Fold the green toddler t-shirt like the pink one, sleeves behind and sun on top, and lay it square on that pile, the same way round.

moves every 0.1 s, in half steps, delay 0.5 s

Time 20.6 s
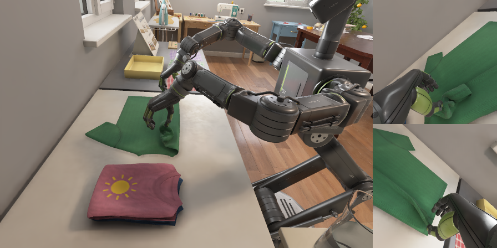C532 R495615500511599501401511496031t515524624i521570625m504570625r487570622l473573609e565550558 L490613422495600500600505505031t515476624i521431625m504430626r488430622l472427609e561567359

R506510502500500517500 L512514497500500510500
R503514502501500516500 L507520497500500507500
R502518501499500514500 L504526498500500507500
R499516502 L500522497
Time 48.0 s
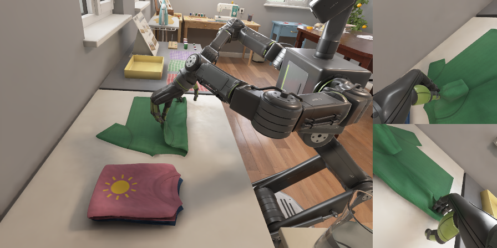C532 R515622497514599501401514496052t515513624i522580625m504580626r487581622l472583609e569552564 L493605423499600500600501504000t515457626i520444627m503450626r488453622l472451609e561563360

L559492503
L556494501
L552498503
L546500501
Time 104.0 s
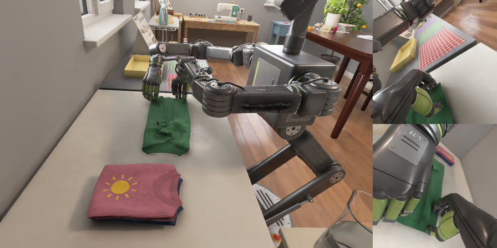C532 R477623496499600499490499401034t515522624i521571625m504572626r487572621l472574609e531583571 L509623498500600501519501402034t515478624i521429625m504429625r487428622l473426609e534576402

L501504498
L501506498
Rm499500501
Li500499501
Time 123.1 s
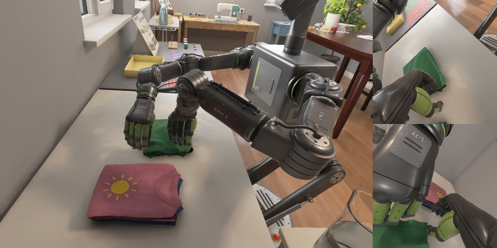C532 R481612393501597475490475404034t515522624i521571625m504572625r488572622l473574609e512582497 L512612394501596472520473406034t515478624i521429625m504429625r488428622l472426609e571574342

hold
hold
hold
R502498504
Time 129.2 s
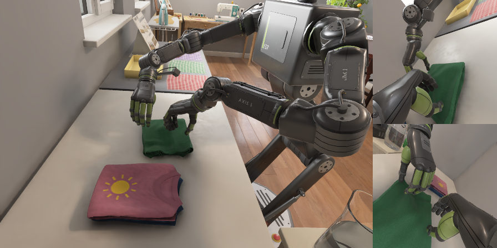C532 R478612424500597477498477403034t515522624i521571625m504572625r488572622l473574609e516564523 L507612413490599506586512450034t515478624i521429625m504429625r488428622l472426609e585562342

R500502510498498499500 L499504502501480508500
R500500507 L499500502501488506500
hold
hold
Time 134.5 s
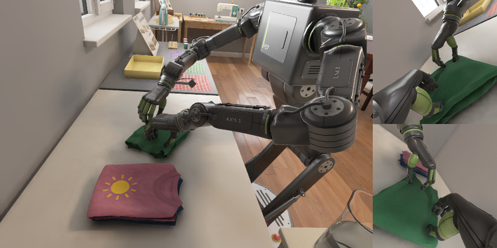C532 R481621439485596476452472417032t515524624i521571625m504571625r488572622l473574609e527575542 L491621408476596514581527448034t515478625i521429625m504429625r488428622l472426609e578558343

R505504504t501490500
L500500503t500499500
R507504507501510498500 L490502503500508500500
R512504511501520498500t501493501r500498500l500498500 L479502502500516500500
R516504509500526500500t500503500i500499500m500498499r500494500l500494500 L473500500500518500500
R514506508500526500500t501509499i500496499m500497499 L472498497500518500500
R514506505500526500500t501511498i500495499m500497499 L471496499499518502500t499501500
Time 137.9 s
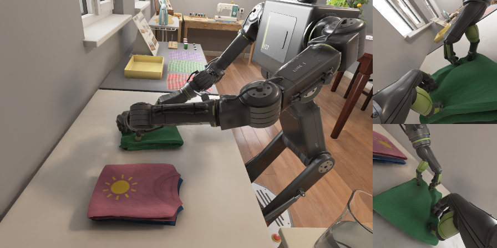C532 R490621438473596492408472472022t514529623i521567625m504566625r488561622l472563609e545597523 L468621413487596524542527414034t515478624i521429625m504429625r488428622l472426609e552562368

R503478500t500497500i500505500m500505500r500508499l500510500 L503478502
R503484500 L506480502500498500500
R503486502499496502500t500497500r500509500l500508500 L515482503503492500500
R509488504499490504500 L528482506503486500500
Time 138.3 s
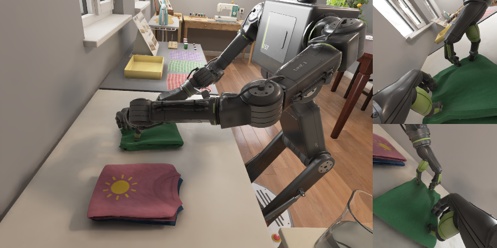C532 R490617439473596492408472472026t515526624i521567625m504566625r488561622l472563609e544597523 L468617413487596524542527414034t515478624i521429625m504429625r488428622l472426609e553560367

R515488506498484506500 L544484507502478501500e543484444
R519490508496480505500 L553486512503472502500t501500500e549474439
R519492508496480505500 L559488513505468504500
R519494508498480506500 L559490513503468502500
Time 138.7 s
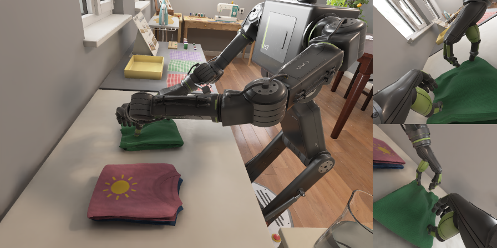C532 R490614438473596492409472471033t515523624i521571625m504571625r488569621l472573609e543596522 L469613414487596524544528415034t515478624i521429625m504429625r488428622l472426609e555559363

R515494506496482505500 L551492512503472502500
R511496505496486505500 L541494512506480502500e515464479
R508498506498490503500 L536496511504486501500e525502483
R509498504499490502500 L533498512503486500500e535536486
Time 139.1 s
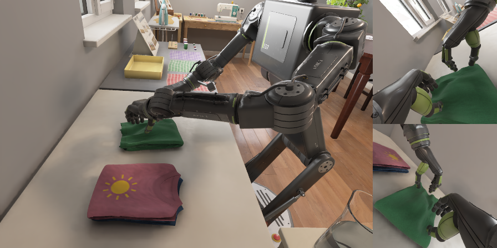C532 R493612439471595487414468460034t515522624i521572625m504571625r488572622l472574609e544595529 L479611415480595523560530426034t515478625i521429625m504429625r488428622l472426609e565553351

R512498504498490503500 L532496511503482502500e540558492
R514498505498488503500 L537498507503478502500e556576494
R516498505498486503500 L542498503502476504500e561576497
R515498506498486503500 L543500502501474506500e557564499
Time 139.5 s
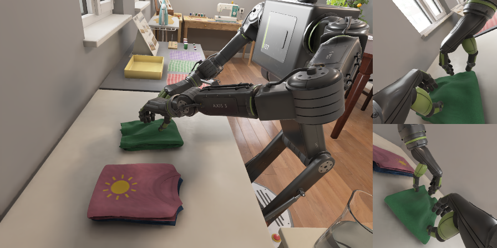C532 R496611440469593482420464451034t515522624i521572625m504571625r488572622l472574609e544594535 L488610417475594522570533437034t515478625i521429625m504429625r488428622l472426609e570546345

R514500505498488503500 L542502501503476507500
R512500504496488502500 L538502498504478505500
R513500502496490502500 L535502496502480504500
R510502503498492503500 L532504496501480506500
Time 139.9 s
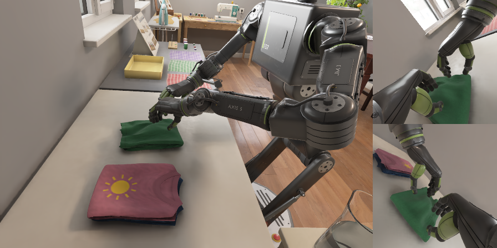C532 R498611441469592478426462445034t515522624i521572625m504571625r488572622l472574609e545593540 L495610419471593520578536449034t515478625i521429625m504429625r488428622l472426609e581561343

R510502503498492503500 L531506498501482506500
R509502504499492502500e499490514 L528506498502486504500
R508502503499494502500e498490513 L524504498500488503500
R506500502499496502500 L520504497500490503500
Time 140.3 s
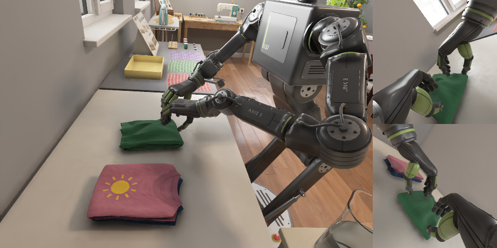C532 R501612441469591473432459440034t515522624i521572625m504571625r488572622l472574609e546592544 L503610418464592516584539463034t515478625i521429625m504429625r488428622l472426609e591570344

R506502502499496502500 L514504498500492503500
L508502499
hold
hold
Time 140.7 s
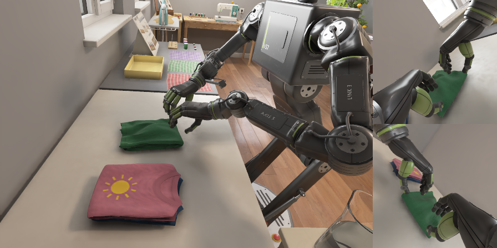C532 R503612441469590470436457436034t515522624i521572625m504571625r488572622l472574609e546591547 L509612417459590513587543474034t515478625i521429625m504429625r488428622l472426609e599575345

hold
hold
R498500503497502500500 L501500498500498503500
R495502506496502502500 L500504497
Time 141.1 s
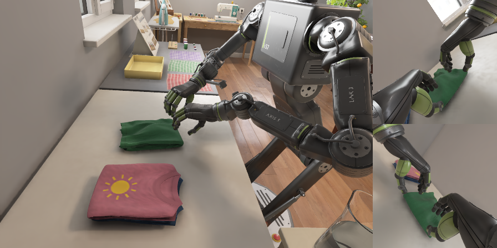C532 R503613441469590469437457436034t515522624i521572625m504571625r488572622l472574609e546590548 L511612416458590512587544477034t515478625i521429625m504429625r488428622l472426609e601577346

R494508508496502502500 L498508496499496504500
R494512508496502505500 L495512494501496506500
R493516507 L495518494501496506500
R494518505498500503500 L495520496
R495520504 L496520499
R497520500 L496520502
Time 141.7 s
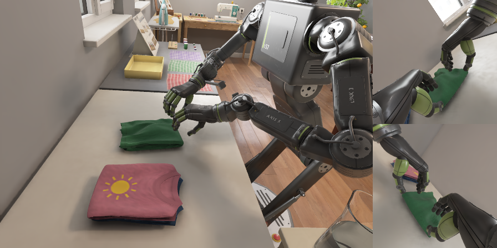C532 R502614442468589468437455437034t515522624i521572625m504571625r488572622l472574609e548591549 L510613415456589511586546478034t515478625i521429625m504429625r488428622l472426609e602578346

R498518499 L499520502
R500516497 L499516502
L500508503
hold
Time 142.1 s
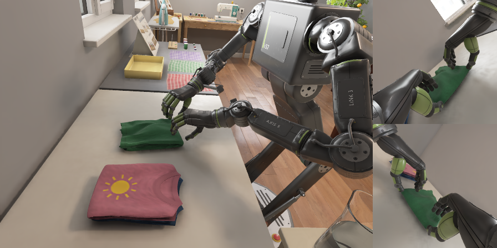C532 R500618443466588467437452438034t515522624i521572625m504571625r488572622l472574609e550592550 L508618414454588511586548480034t515478625i521429625m504429625r488428622l472426609e604580348

hold
hold
R500502500t500504500i500496500m500496500r500495500l500495500 L500500500t500495500i500504500m500505500r500505500l500505500
R497502500 L498500499
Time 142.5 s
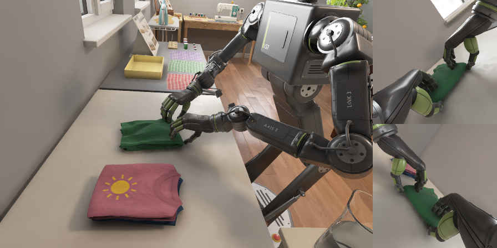C532 R500621443466588466437452438033t515523624i521572625m504571625r488572622l472574609e551593549 L508621414454588511586548480034t515478625i521429625m504429625r488428622l472426609e604582350

R497502500t500504500i500496500m500496500r500495500l500495500 L498500499t500495500i500504500m500505500r500506500l500505500
R497502500t500503500i500496500m500496500r500495500l500495500 L497500500t500495500i500504500m500505500r500506500l500505500
Rt500503500i500496500m500496500r500495500l500495500 L499502502t500495500i500504500m500505500r500506500l500505500
R500502500i500496500m500496500r500495500l500495500 L500502500t499495500i500504500m500505500r500506500l501505500
R498502499t500503500i500496500m500496500r500495500l500494500 L498502499t499495500i500505500m500505500r500506500l501505500
Ri500495500m500496500r500495500l500495500 Lt500495500i500505500m500505500r500506500l500505500
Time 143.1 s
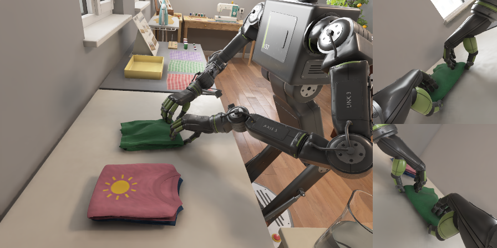C532 R499622443466588467437452438026t515527624i521568625m504568625r488567622l472569609e551593548 L508622414454588511586548480026t515474625i521432625m504433625r488432622l472430609e604582350

R497502500t500502500i500495500m500496500r500494500l501494500 L497502500t500495500i500505500m500505500r500506500l500505500
R497502500t499502501i500495500m500495500r500494500l501494500 Lt500494500i500505500m500506500r500506500l500505500
R497502500t499502501i500495500m500495500r500494500l500494500 L499502502t500494500i500506500m500506500r500506500l500505500
Rt499503501i500494500m500495500r500494499l500495500 L500502500t500493499i500506499m500507499r500506499l500505500
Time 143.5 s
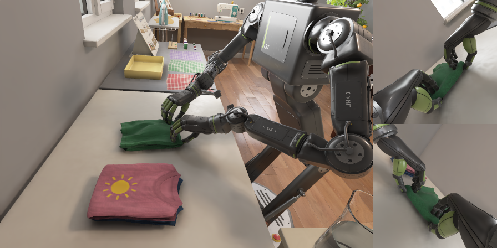C532 R499622442466588467437452438017t515531624i521563625m504563625r488561622l472563609e551593548 L507623414454588510586548480015t515468625i521437625m504439625r488440622l472437609e604583350

Rt499505500i500493500m500495500r500494499l500495500 Lt499491499i500507499m500508498r500505499l500505500
R499504502500502500500t499506500i500492499m500494500r500495499 Lt499496499i500508499m500506498l500506500
Rt499507499i500491497m500493499 Lt499494498i500505499m501504498
Rt499502499i500494498m500492499r500498500 Lt500482494i499510496m501508496
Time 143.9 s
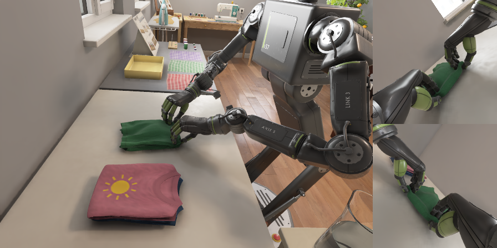C532 R498622442466588466438452438009t516534624i521558626m504558625r487555622l473555609e551593548 L506623414454588511586548480006t516464625i521442626m504444627r488447622l472443609e603583351

Rt499510497i499492497m500495497 Lt502471489i499514494m501511495
Rt501522492i498487495m501493495 Lt503463483i499517492m501513494
Rt502532486i497481492m501491494 Lt503463483i498517492
Rt503535484i497479491m501489494 Lt503462483i496517492m501513493
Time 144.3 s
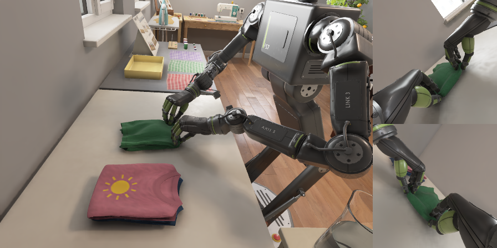C532 R498622442466588466437452439004t516536626i522554627m504555627r487548622l472550610e551594548 L506623414453588511585548480003t516463626i521445627m503446627r488453621l472450610e603583351

Li493513493
L501502498t504461483
Li495512494m504513494
Rm502489495 Lt504469486i495507496
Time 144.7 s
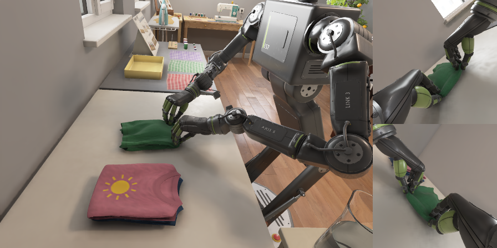C532 R498622442466588466437452439002t516537625i522554626m503554626r487547622l472549609e551594548 L506623414453588511585548480000t517464626i525449626m504447627r487452622l472451609e603583351

Lm503516493
Lt503470485
hold
hold
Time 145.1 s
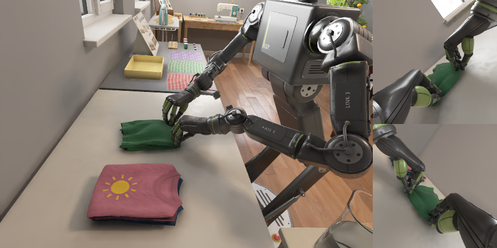C532 R498622442465588466437452439001t517537625i523553627m502553626r487547622l472549609e551594547 L506623414453588511585548480000t514455624i524457623m501446627r488453621l472451609e603583351

R500494500501500498500 L500494500
R499484502502498497500 L498484499501498498500
R496476502 L496474499500498497500
R496470499501500498500 L493468500500498497500
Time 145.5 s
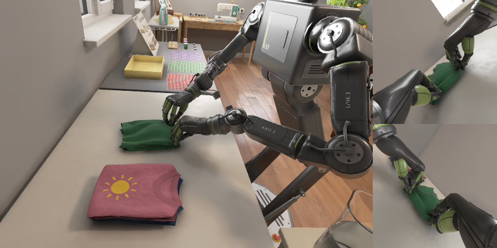C532 R498622442465588466437452439001t517537625i523553626m503553626r487547622l472549609e551594547 L506623414453588511585548480000t515454625i525455624m503445629r488453621l472451609e603583351

R493466500504500498500 L493464500500500497500e478478486
R493462500 L491462499500500497500
R490460497502500497500 L488460496498500496500
R485460497502500497500e465476494 L487462498499500494500
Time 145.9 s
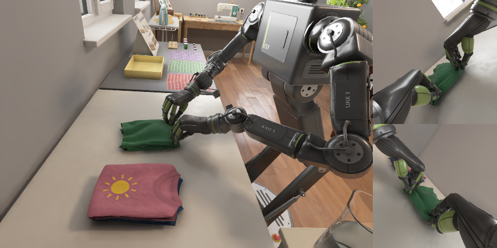C532 R498621442467588467437453438001t517537625i523553626m503553626r487547622l472549609e549592548 L506621414454588511586547481000t515454624i525455624m503445629r488453621l472451609e602582350

R482460497504500495500 L482462497499502494500
R482464497504502495500 L482464497499502494500
R484466495502502497500 L482464494498500496500
R484468495504500498500 L484468495498502496500
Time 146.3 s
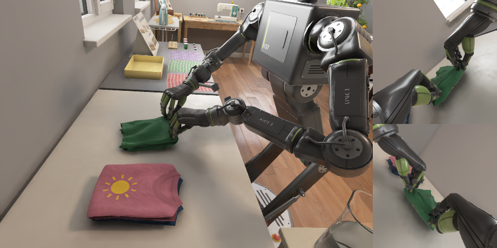C532 R496614442468589469437455437001t517537625i523553626m503553626r487547622l472549609e544589547 L504614413456589510587545481000t515454624i525455624m503445629r488453621l472451609e597577347

R484470498505500496500 L484472495499502494500
R484474498 L484476495499502494500
R487478498502500497500 L484478498
R488482499 L488482499500502497500
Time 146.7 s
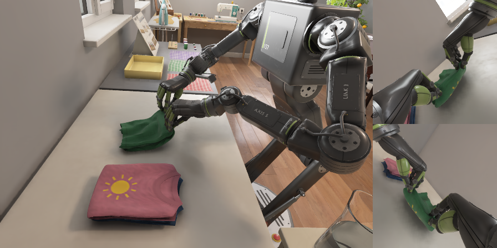C532 R492606441471591471435459437001t517537625i523553626m503553626r487547622l472549609e537584545 L500607412460591509589541480000t515454624i525455624m503445629r488453621l472451609e592573346

R494488501501500498500 L496488499
R500494500
hold
hold
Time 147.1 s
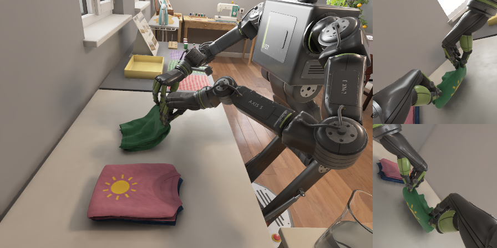C532 R488601440473593473434462435001t517537625i523553626m503553626r487547622l472549609e532581543 L496601411463593509590538478000t515454624i525455624m503445629r488453621l472451609e587569345

hold
hold
hold
hold
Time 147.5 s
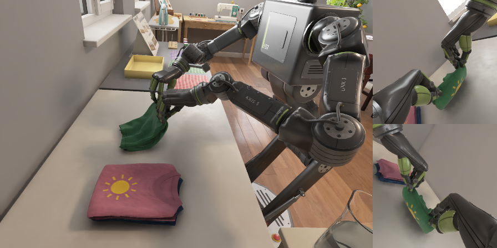C532 R487599440474593474433463435001t517537625i523553626m503553626r487547622l472549609e531580542 L495600411464593509590537478000t515454624i525455624m503445629r488453621l472451609e586568345

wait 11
L502498501
hold
hold
R497490500 L497490500498500499500
R494482498501500498500 L493482500498502499500
R491474496 L488474499498502496500
R486472495504502498500 L484470498498502496500
R485468494504502498500 L481466499498504496500
R485462494502502497500 L482464497498504496500
